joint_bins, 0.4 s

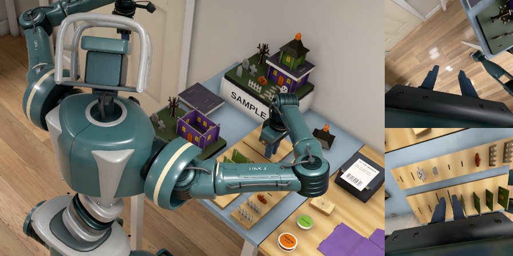R joints 114 60 -116 106 -80 81 -39, 443 -300 100, 0 1 -100, -99 15 0, 16. L joints 96 57 -77 94 95 -108 -16, 470 314 198, 0 -1 -100, -82 -57 1, 48. Torso joints 328. Base. Camera -681 -666 1320, 61 36 -71, 58 -81 9

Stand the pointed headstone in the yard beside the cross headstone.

116 144 126 103 120 124 90 38 128 128 128 128 128 128 128 110 128 128 128 128
